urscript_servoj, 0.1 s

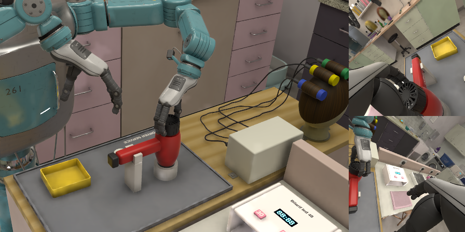R joints 118 30 -72 99 -96 85 -139, 523 -63 358, 0 0 -100, 87 50 0, 96, tips 15 -12 123, 21 106 124, 4 106 125. L joints 112 53 -98 95 120 -61 -42, 523 197 186, 0 0 -100, -21 98 1, 70, tips 15 -4 125, 21 -90 126, 4 -89 126. Torso joints 229. Base. Camera 1184 -571 855, -54 65 -54, 74 67 7
servoj([2.0653, 0.5196, -1.2601, 1.7273, -1.6683, 1.4911, -2.4201]) # right
rq_move(0) # right
set_thumb([0.015, -0.012, 0.123]) # right
set_index([0.021, 0.106, 0.124]) # right
set_middle([0.004, 0.106, 0.125]) # right
servoj([1.9471, 0.9292, -1.7068, 1.6656, 2.0962, -1.0688, -0.7415]) # left
rq_move(68) # left
set_thumb([0.015, -0.004, 0.125]) # left
set_index([0.021, -0.090, 0.126]) # left
set_middle([0.004, -0.089, 0.126]) # left
set_torso([0.229])
set_base([0.000, 0.000, 0.0000])

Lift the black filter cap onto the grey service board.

servoj([2.0648, 0.5203, -1.2601, 1.7282, -1.6679, 1.4910, -2.4199]) # right
servoj([1.8635, 0.7795, -1.6074, 1.4097, 2.2363, -1.3888, -1.2426]) # left
rq_move(69) # left
set_middle([0.004, -0.090, 0.126]) # left
set_base([0.000, 0.000, -0.0001])
